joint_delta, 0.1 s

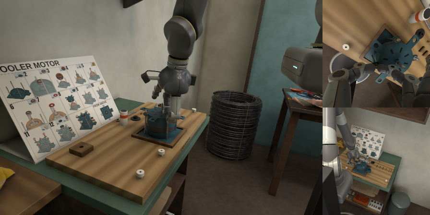R joints -28 38 -22 132 27 10 40, 473 9 116, 12 -14 -98, 48 -86 18, 4, tips 0 -15 159, 30 124 157, 0 12 161, -30 125 157. Torso joints 883. Camera 305 635 379, 28 -90 -34, -95 -32 6

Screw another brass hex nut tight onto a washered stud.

R492502494499501503504496t500504496i500498502m500492494r500497503
